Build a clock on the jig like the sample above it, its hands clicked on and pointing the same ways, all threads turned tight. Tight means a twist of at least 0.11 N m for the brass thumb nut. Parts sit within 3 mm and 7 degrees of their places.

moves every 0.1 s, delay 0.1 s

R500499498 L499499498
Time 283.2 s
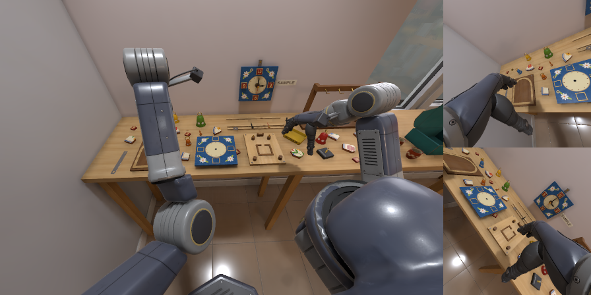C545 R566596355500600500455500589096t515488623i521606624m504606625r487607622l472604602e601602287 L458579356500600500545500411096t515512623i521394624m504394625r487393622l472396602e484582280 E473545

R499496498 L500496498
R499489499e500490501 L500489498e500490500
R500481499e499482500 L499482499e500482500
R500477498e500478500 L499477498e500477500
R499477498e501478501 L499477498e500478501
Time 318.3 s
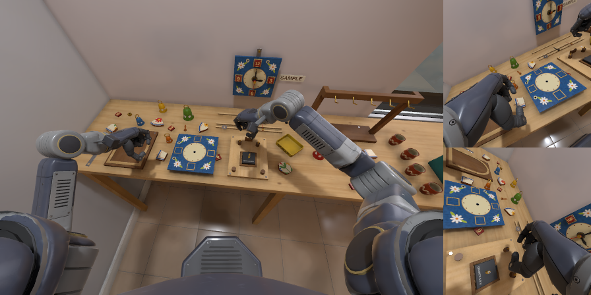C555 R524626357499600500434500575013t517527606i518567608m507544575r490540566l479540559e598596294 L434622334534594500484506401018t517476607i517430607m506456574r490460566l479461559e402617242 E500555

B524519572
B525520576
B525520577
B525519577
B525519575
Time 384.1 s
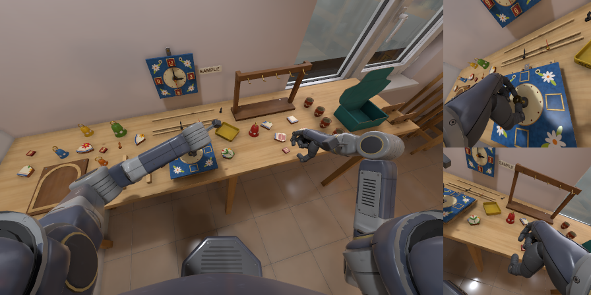C555 R568624334466594499482494598019t517523607i517571607m506543574r491540566l479539559e590623247 L468645347501600498568498427008t517469607i518438607m506456565r490458557l478458552e418607292 E500555

L500506499
L499506499
hold
hold
hold
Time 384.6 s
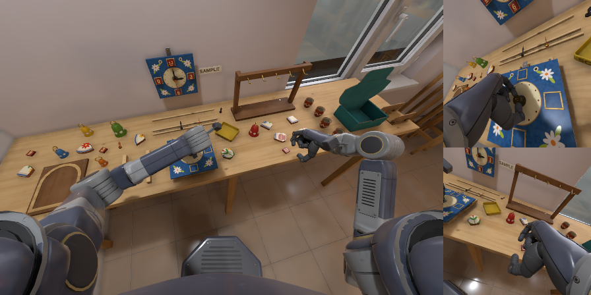C555 R568624334466594499482494598019t517523607i517571607m506543574r491540566l479539559e590623247 L468647347501600498568498427008t517469607i518438607m506456565r490458557l478458552e418608291 E500555

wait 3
L500500500
hold
L500502499
L500504499
hold
hold
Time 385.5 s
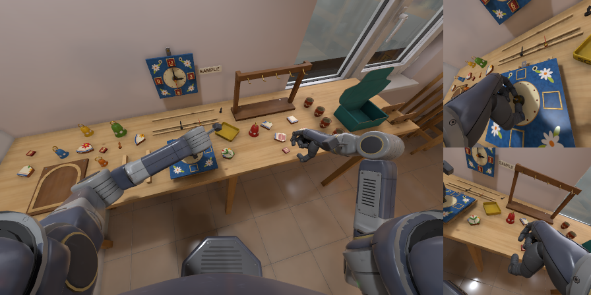C555 R568624334466594499482494598019t517523607i517571607m506543574r491540566l479539559e590623247 L468649347501600498568498427008t517469607i518438607m506456565r490458557l478458552e418608291 E500555

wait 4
L500500499501505500500
L500500499502512501500
L500500499502529500500e473491488
L500500500501545500500
L499500500500552500500e455476479
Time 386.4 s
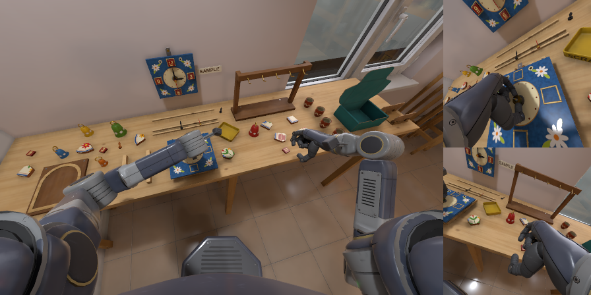C555 R568624334466594499482494598019t517523607i517571607m506543574r491540566l479539559e590623247 L468649348500600500542500409008t517469606i518438608m506456565r490458557l478458552e407605285 E500555

L500500500500553499500
L500500499500551499500e463462490
L500501498500549500500
L500501499500543500500
L500500499499536499500m500500499
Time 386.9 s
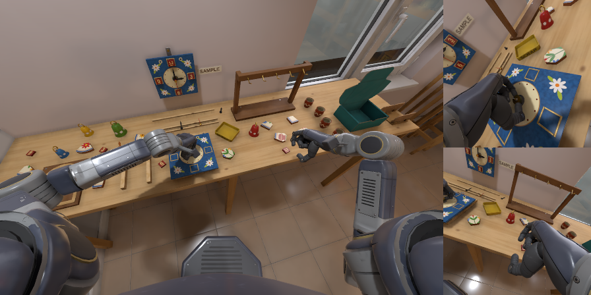C555 R568624334466594499482494598019t517523607i517571607m506543574r491540566l479539559e590623247 L468649348499600500457499410007t517469606i518438607m506456565r490458557l478458552e392588281 E500555

L500500500499532499500t501497499r500499499l500500499
L500500500500531500500i501506497m500499499
L500500500500532500500m500499499
L500500500500533499500t500497499
L501499500500535499500r500500499e515525506
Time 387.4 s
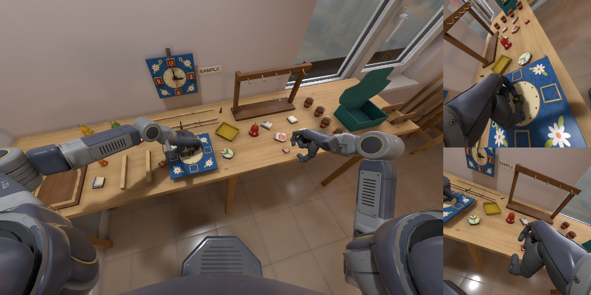C555 R568624334466594499482494598019t517523607i517571607m506543574r491540566l479539559e590623247 L468649348499600500412499452008t518469606i518438607m506455563r490457557l478458551e390577287 E500555

L501500499500541500500
L501500499500548500500i501504498
L501500499500552500500t500499500i500501500e536496537
L501500499500549499500t500501500i500499500r500500501
L500499499500531499500t500503500i499498500
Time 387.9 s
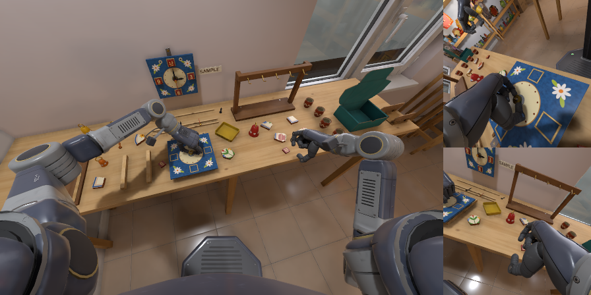C555 R568624334466594499482494598019t517523607i517571607m506543574r491540566l479539559e590624247 L469649348499600500408499540008t518469606i518437607m506455563r490457556l478458551e407583302 E500555

L500499498500511500500t500503501i500498500
Lt500502500
Li500499500m500500501
L499500499500496500500i500499500m500501505r500500503l500500503
L499501500500477500500t499500500m500502507r500500504l501502505e482503486
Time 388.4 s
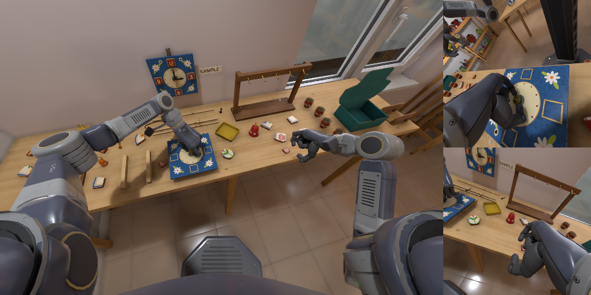C555 R568624334466594499482494598019t517523607i517571607m506543574r491540566l479539559e590624247 L469649348500600500417500556013t518472607i518435607m506455564r490457557l478458551e409583303 E500555

L499501500500457501500m500502508r500501504l501503504
L498500499500448500500m500500506r500500503l501502504e464505464
L498498498501448500500m500500504r500502504l500500503
L498499498501453500500
L500500499501459500500r500501503l500500502
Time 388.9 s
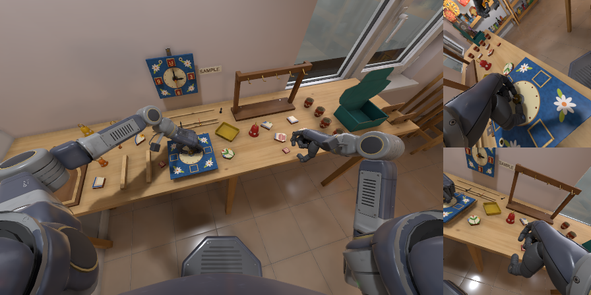C555 R568624334466594499482494598019t517523607i517571607m506543574r491540566l479539559e590624247 L468649348499600500403499478012t517472607i518434607m506457573r490459563l478461558e393583287 E500555

L501500499500463500500e490500486
L501499498500464499500e498520482
L500499498500462499500r500500501l501500501e504531481
L499499499500461500500
L499500500500457501500
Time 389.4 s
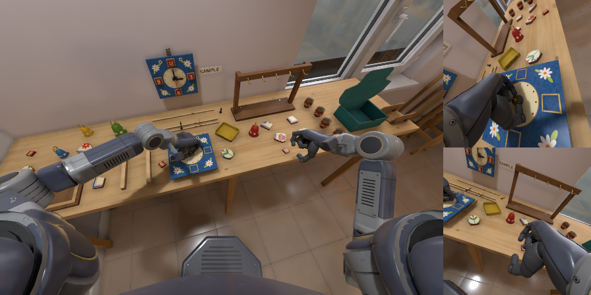C555 R568624334466594499482494598019t517523607i517571607m506543574r491540566l479539559e590624247 L468650347500600499435499424012t517472607i518434608m506457574r490459566l478461559e391590279 E500555

L499500500500451501500
L499500500501448501500
L499500499501446501500t500497499i500502500e543530516
L499501498500444501500t500498499
L499501498499446501500t500495498i500504498m500500498r500500498l500500498e549514527
